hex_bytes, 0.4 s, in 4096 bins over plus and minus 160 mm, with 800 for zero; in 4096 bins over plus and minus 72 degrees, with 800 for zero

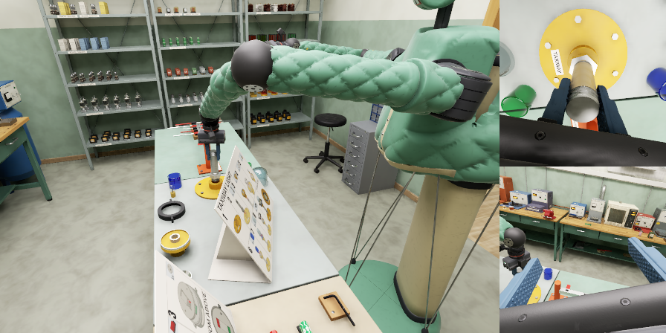R 32 144 1520, -90 7 -43, -42 -37 83, 110. L -170 535 1126, 0 100 0, -100 0 7, 32. Base. Camera 1474, -1 46 89, 100 2 0

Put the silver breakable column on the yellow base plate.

8008008008008008000007FD8048CE800800800C73800800800
